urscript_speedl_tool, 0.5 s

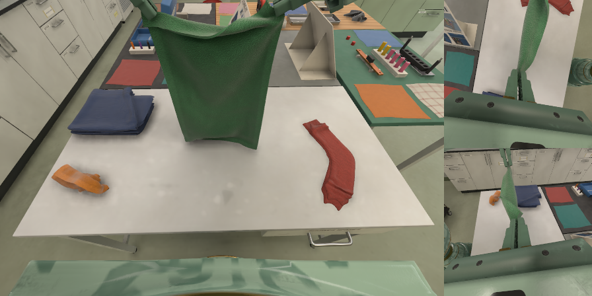R 114 127 429, -87 49 10, 0 -20 98, 3. L -143 130 423, 46 87 18, 0 20 -98, 4. Base. Head 0 55. Camera 1415, 0 82 57, 100 0 0

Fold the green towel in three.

speedl(in_tool([-0.012, -0.100, 0.005, 0.05, 0.00, 0.08]), a=5) # right
rq_move(255) # right
speedl(in_tool([-0.006, 0.100, 0.012, -0.08, 0.00, -0.04]), a=5) # left
rq_move(255) # left
set_base([0.000, 0.000, 0.000])
set_head([0.00, 0.00])
